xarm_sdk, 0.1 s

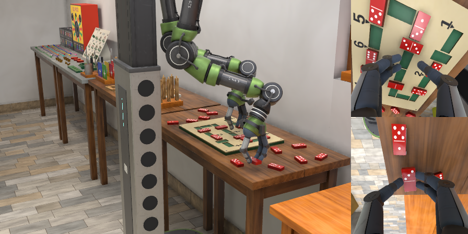R 201 -360 848, 1 -1 -100, 98 18 0, 23, tips 0 -20 145, 12 20 147, -12 20 146. L 300 -40 867, 0 0 -100, -93 -36 0, 33, tips 0 25 145, 12 -25 147, -12 -25 147. Base. Camera -585 -1649 1452, 34 90 -29, 93 -36 -2
right.set_servo_cartesian([200.8, -359.7, 848.2, 179.8, 0.7, 100.5])
right.set_gripper_position(154)
right.move_thumb(0.0, -20.2, 144.7)
right.move_index(11.5, 19.6, 146.6)
right.move_middle(-11.5, 19.8, 146.4)
left.set_servo_cartesian([300.4, -40.2, 866.7, 180.0, 0.0, -68.6])
left.set_gripper_position(222)
left.move_thumb(0.0, 25.3, 145.3)
left.move_index(11.5, -25.0, 147.0)
left.move_middle(-11.5, -24.5, 146.9)
base.move(0.0, 0.0, 0.0)

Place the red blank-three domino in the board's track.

right.set_servo_cartesian([221.9, -300.1, 869.9, 176.1, 2.9, 99.9])
right.set_gripper_position(54)
right.move_thumb(0.0, -12.5, 142.3)
right.move_index(11.5, 14.1, 145.2)
right.move_middle(-11.5, 12.7, 144.4)
left.set_servo_cartesian([283.3, 36.8, 867.3, 179.9, 0.0, -54.1])
left.set_gripper_position(226)
left.move_thumb(0.0, 25.5, 145.3)
left.move_index(11.5, -24.5, 147.1)
left.move_middle(-11.5, -23.9, 146.9)
base.move(-0.1, 0.1, 0.0)
